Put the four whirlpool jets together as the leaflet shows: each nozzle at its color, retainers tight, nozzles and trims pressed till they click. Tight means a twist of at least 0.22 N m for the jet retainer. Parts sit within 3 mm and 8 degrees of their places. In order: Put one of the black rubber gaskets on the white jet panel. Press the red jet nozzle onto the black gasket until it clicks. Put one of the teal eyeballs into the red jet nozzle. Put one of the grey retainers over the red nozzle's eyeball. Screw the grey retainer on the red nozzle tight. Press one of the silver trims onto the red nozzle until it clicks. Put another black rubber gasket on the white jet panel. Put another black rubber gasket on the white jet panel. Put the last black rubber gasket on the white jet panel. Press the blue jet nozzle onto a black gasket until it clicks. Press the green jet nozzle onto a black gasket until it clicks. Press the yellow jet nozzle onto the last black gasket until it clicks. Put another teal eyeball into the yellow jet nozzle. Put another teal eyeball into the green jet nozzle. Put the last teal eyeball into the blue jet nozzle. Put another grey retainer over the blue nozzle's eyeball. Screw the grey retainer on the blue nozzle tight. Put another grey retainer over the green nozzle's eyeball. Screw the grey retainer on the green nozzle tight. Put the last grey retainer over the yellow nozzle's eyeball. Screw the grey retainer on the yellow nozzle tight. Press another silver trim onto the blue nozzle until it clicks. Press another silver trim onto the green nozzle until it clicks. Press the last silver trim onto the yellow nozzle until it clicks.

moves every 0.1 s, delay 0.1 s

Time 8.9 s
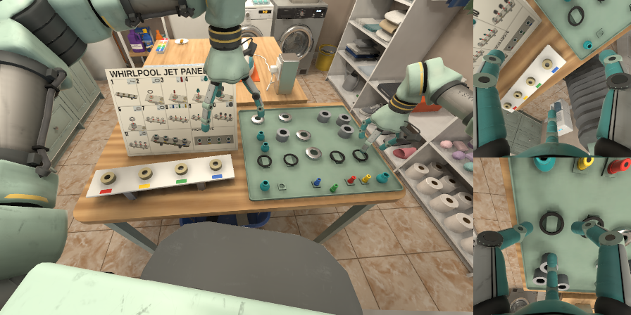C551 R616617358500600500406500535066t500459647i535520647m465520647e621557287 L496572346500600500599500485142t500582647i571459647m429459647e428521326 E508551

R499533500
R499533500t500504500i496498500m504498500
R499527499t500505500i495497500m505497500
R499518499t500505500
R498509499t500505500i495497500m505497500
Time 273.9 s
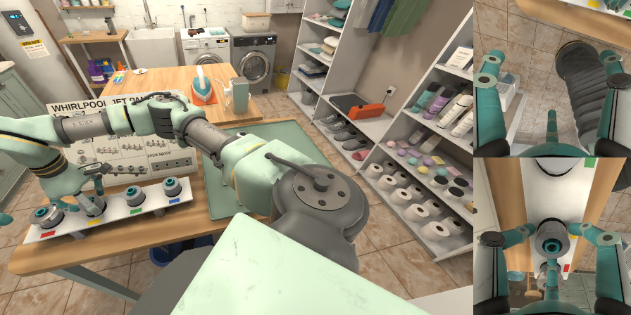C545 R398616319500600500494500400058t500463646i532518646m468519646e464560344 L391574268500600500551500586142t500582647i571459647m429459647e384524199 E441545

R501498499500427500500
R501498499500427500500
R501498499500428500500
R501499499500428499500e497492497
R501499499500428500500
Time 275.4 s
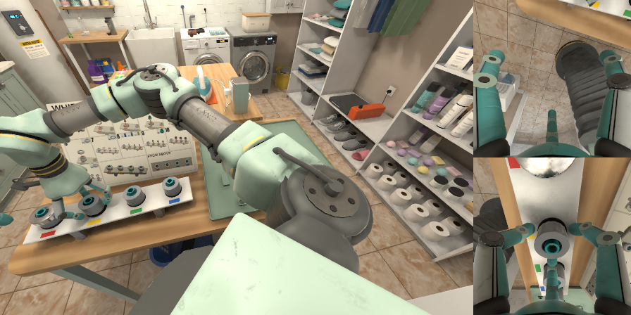C545 R398616318500600500516500599058t500463646i532518646m468519646e463544343 L391574268500600500551500586142t500582647i571459647m429459647e384524199 E441545

R501498499500427500500t500504500i496498500m503498500
R501498499500428500500
R501498499500440500500t500504500i496498500m503498500
R501499499500461500500t500504500i496498500m503498500
Rt500504500i496498500m503498500
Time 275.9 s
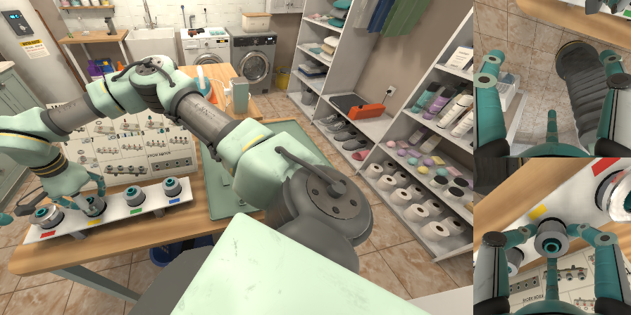C545 R398616318500600500426500567051t500466646i528516646m471517646e463541342 L391574268500600500551500586142t500582647i571459647m429459647e384524199 E441545

Rt500499500i501500500m503498500
Rt500503499i496497499m504498499
Rt500509497i489493496m511495496
R502499500500504500500t500515496i482489493m516491494
R502499500500522500500t500515495i482489492m517491493
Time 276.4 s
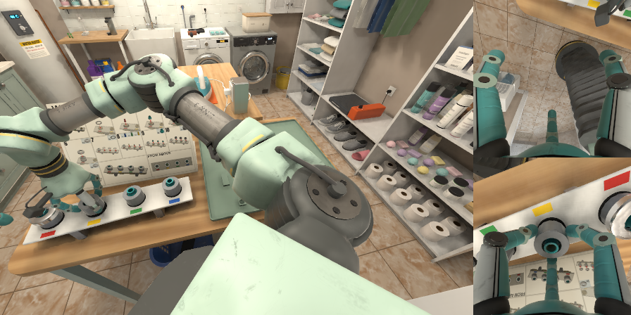C545 R398616318500600500416500554047t500468646i527516646m473515646e463540342 L391574268500600500551500586142t500582647i571459647m429459647e384524199 E441545

R501499500500543500500m516491494e498511500
R501499500500559500500
R501499499500567500500
R501498499500569500500
R501499499500570500500
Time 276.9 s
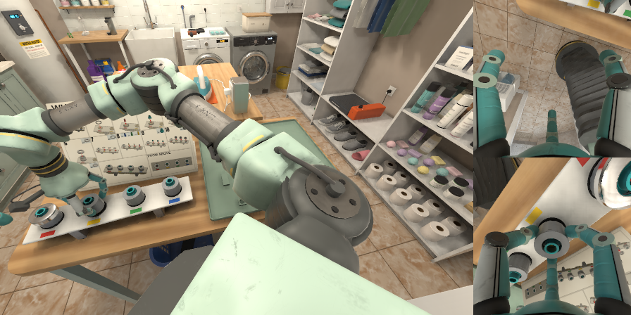C545 R398616319500600500457500590045t500469646i526515646m474515646e463543343 L391574268500600500551500586142t500582647i571459647m429459647e384524199 E441545

R501499499500570500500
R501499499500570500500
R501499499500570500500
R501499499500570500500
R501499499501570500500
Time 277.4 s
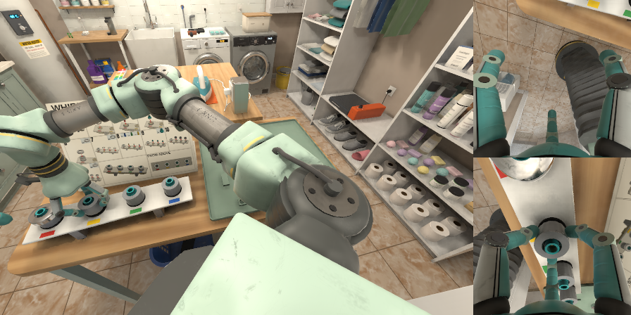C545 R398616318500600500551500586045t500469646i526516646m473515646e463546343 L391574268500600500551500586142t500582647i571459647m429459647e384524198 E441545

R501499499501570500500
R501499499500570500500
R501499499500570500500e499516500
R501499499500570500500
R501499499500570500500
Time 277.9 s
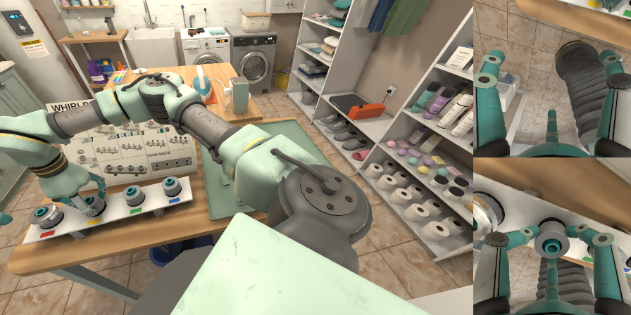C545 R398616318500600500600500506045t500469646i526516646m474515646e464550344 L391574268500600500551500586142t500582647i571459647m429459647e384524199 E441545

R501499499501570500500
R501499499501570500500
R501499500501570500500
R500499500500570500500
R501499500500570501500
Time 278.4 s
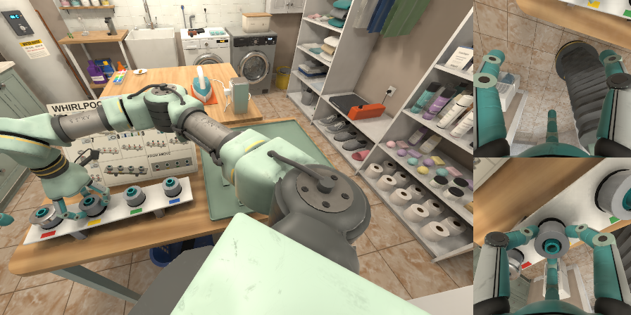C545 R398617318500600500560500420045t500469646i526516646m474515646e464556344 L391575268500600500551500586142t500582647i571459647m429459647e384524199 E441545

R501499500500570500500
R501499500500570500500
R500499500500570500500e496517495
R501499500501570500500
R501499500501570500500t500509497i487491495m512492495
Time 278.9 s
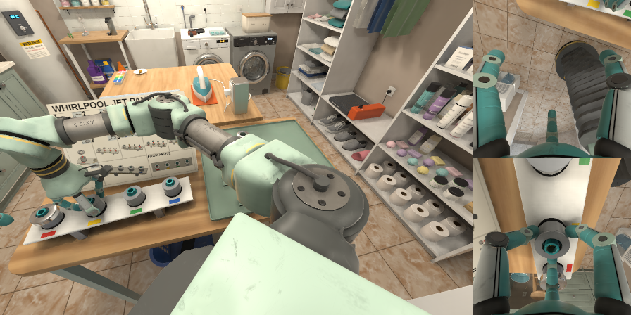C545 R398617319500600500467500405045t500469646i526516646m474516646e464561344 L391574268500600500551500586142t500582647i571459647m429459647e384524199 E441545

R501499500500570500500t500503499i495497499m504497499
R501499500500567500500t500499500i500501500m499500500
R501499500500548500500t500498500i501501500m498501500
R501499500500527500500t500497500i502502500m497502500
Rt500497500i502502500m497502500
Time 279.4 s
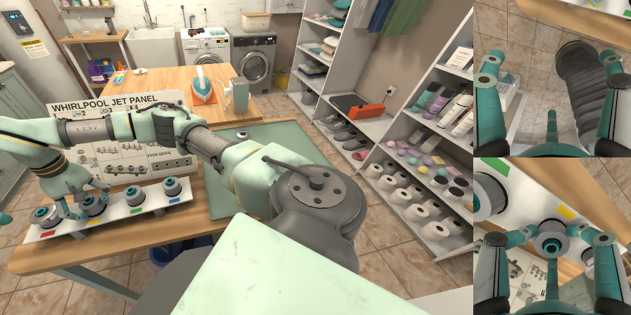C545 R398616319500600500405500469049t500467646i528516647m473517646e464567343 L391574268500600500551500586142t500582647i571459647m429459647e384524199 E441545

hold
Ri502501500
Rt500499500i502501500m498500500
R502498499500488500500
R502498499500467500500
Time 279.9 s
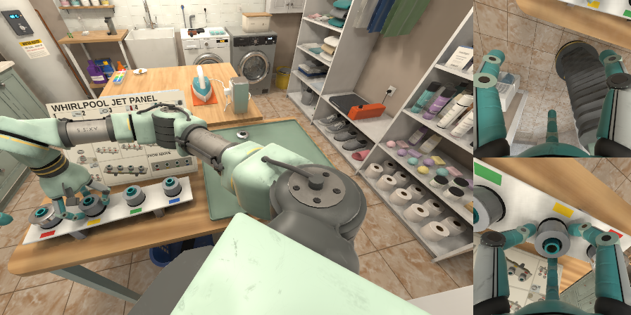C545 R398617319500600500402500478056t500464646i531518647m469518646e464568342 L391574268500600500551500586142t500582647i571459647m429459647e384524199 E441545

R501498499500448500500i501500500
R501499499500436500500
R501499500500431500500e498489500
R501499500500430500500
R501498500500430500500t500499501
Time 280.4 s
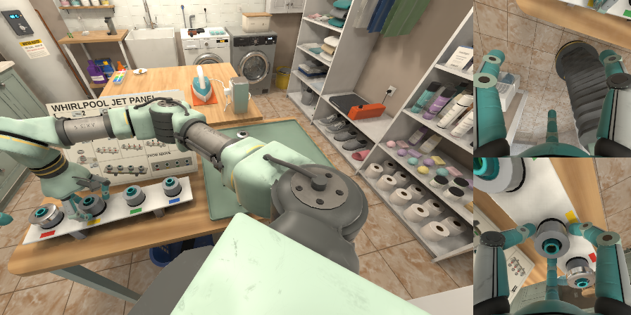C545 R398617319500600500444500417057t500464646i532519647m468518646e464562343 L391574268500600500551500586142t500582647i571459647m429459647e384524199 E441545

R501498499500430500500
R502498499500429500500
R502499499500429500500
R501498500500429500500
R501499499500430500500
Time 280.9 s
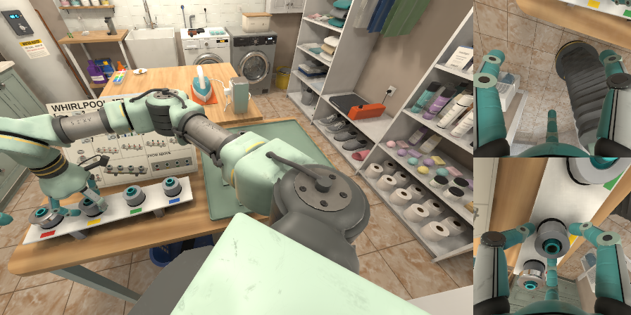C545 R398617319500600500530500405058t500463647i532519647m468518646e464557344 L391574268500600500551500586142t500582647i571459647m429459647e384524199 E441545

R501498499500430500500
R501499499499430500500
R501498499499429500500
R501499500500429500500
R501498500500429500500
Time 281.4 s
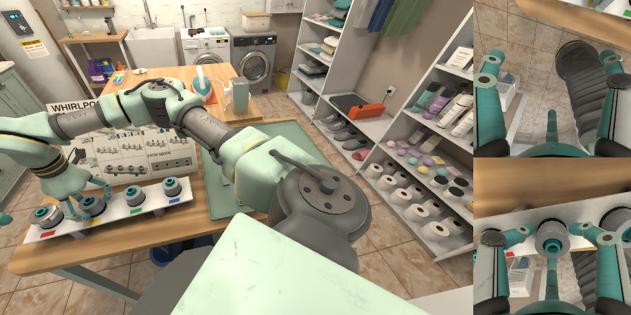C545 R398617318500600500596500472058t500463647i532519647m468518646e464552344 L391574268500600500551500586142t500582647i571459647m429459647e384524199 E441545

R502499499500429500500
R501498499500430500500
R501498499500430500500e497496497
R501498500500430500500
R501499500500429500500
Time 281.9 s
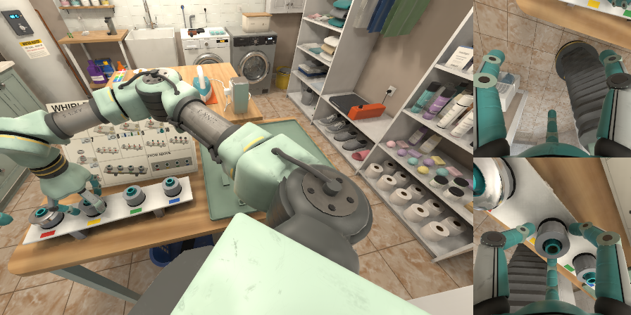C545 R398617318500600500576500565058t500463647i532519647m468518646e463547343 L391574268500600500551500586142t500582647i571459647m429459647e384524199 E441545

R501499500500429500500
R502499499500429500500
R502499499500429500500
R501498499500429500500
R501498499500429500500t500506500i495497500m504498501
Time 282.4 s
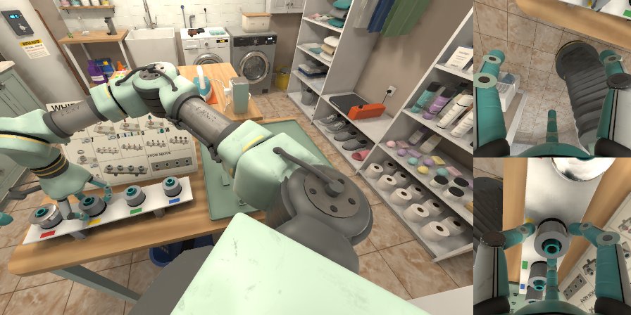C545 R398617319500600501487499599058t500463647i532519647m468518646e463544343 L391574268500600500551500586142t500582647i571459647m429459647e384524199 E441545

R501498500500430500500
R501498500500441500500t500506499m504498500
R501499499500462499500t500502500i495497500m505497500
Ri495497500m505497500
Rt500501500i499500500m502499500
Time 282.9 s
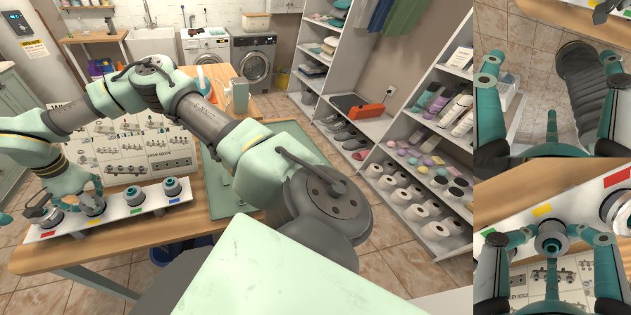C545 R398617319500600500415500553048t500468647i527516647m473516647e463541342 L391574268500600500551500586142t500582647i571459647m429459647e384524199 E441545

Rt500507497i494496497m507497497
Rt500513495i487492494m514493494
R502499500500504500500t500516494i482488491m519490491
R501498500500522501500i483489492
R501498500500543501500m518490492
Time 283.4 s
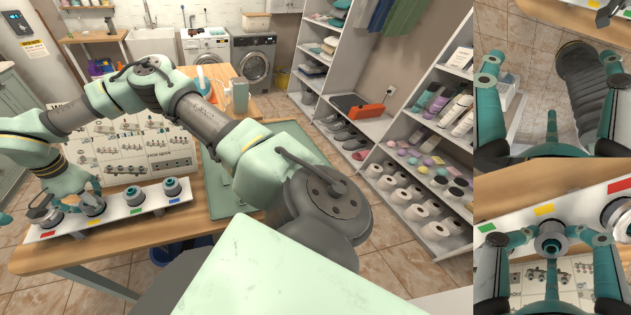C545 R398617318501600500414500551044t500470646i526515646m474515646e463541342 L391574268500600500551500586142t500582647i571459647m429459647e384524199 E441545

R501498499500560501500m517490493
R501498499500567500500
R501498499500570500500
R501498499500571500500e498512500
R501498499500571500500
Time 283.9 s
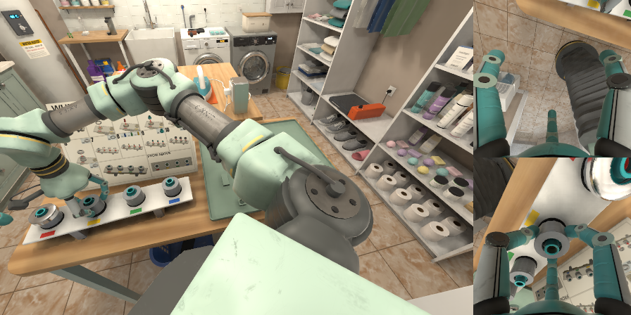C545 R398617318500600500470500595044t500470646i526515646m475515646e463543342 L391574268500600500551500586142t500582647i571459647m429459647e384524198 E441545

R501498499500571500500
R501498499501571500500
R501498499501571500500
R501498499501571500500
R501498500500571501500
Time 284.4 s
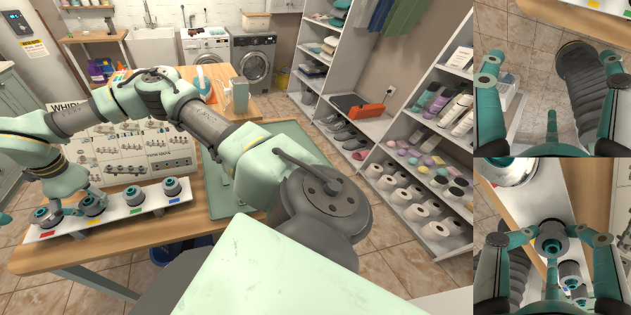C545 R398617318501600500564500577044t500470646i526515646m474515646e463546343 L391574268500600500551500586142t500582647i571459647m429459647e384524198 E441545

R501498500500571501500
R501498500500571500500
R501499500500571500500e497516499
R501498500500571500500
R501498500501571500500
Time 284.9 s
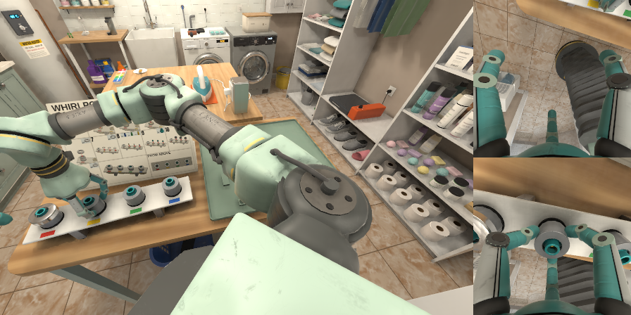C545 R398617319500600500599500489044t500470646i526515646m474515646e464551344 L391574268500600500551500586142t500582647i571459647m429459647e384524199 E441545

R501498499501571500500m517488492
R501499499500571500500
R501499500500570500500
R501498500500570500500
R501498500500571500500
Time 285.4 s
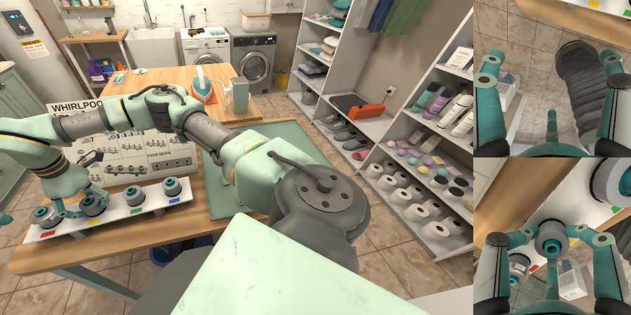C545 R398617318500600500545500411044t500470646i526515646m474515646e464556344 L391574268500600500551500586142t500582647i571459647m429459647e384524199 E441545

R501498500500571500500
R501499500500571500500e498518496
R501499500500571500500
R501499500500571500500t500510497i486492495m513491495
R501499500500571500500t500504499i495497499m504497499
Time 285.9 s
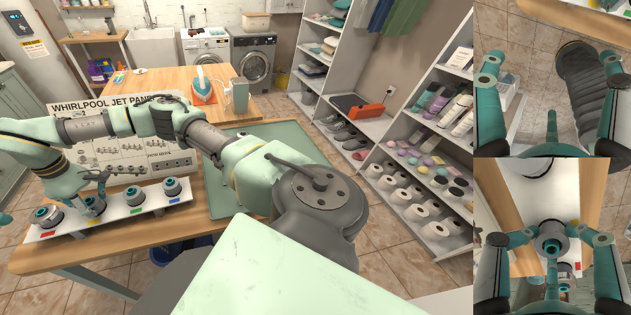C545 R398617319500600500450500413044t500470646i526515646m475515646e464563344 L391574268500600500551500586142t500582647i571459647m429459647e384524199 E441545

R501498500500567500500t500499500i500501500m499500500
R501499499500549500500t500498500i501501500m498501500
Rt500497500i502502500m497501500
R501499499t500496500i503502500m496502500
Rt500496500i504503500m496502500
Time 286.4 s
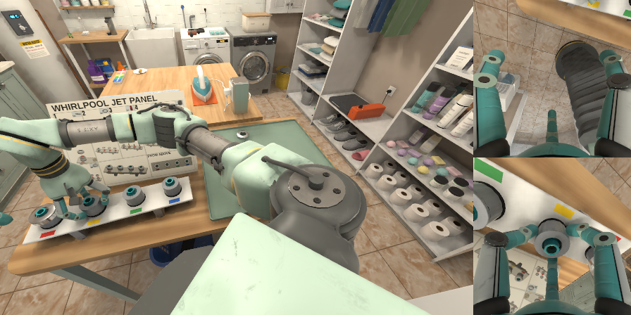C545 R398617319500600500403500477050t500466646i529517647m472516647e464568342 L391574268500600500551500586142t500582647i571459647m429459647e384524199 E441545

Ri503502500m497502500
Rm498501500
R502499499500488500500
R502499499500467500500
R501498500500448500500
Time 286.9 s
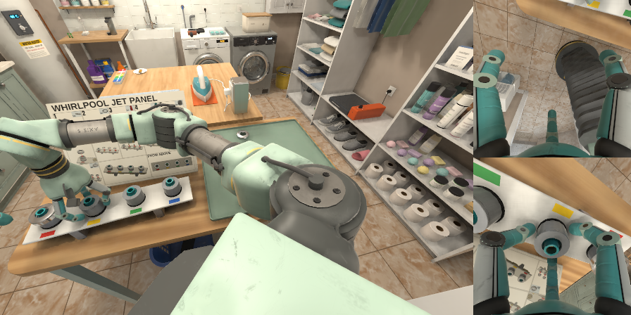C545 R398617318500600500403500476058t500463646i532519647m468519647e464568342 L391574268500600500551500586142t500582647i571459647m429459647e384524199 E441545

R501498500500436500500
R501498500500431500500
R501499499500430500500
R501498499500429500500e499488500
R501498499500429500500
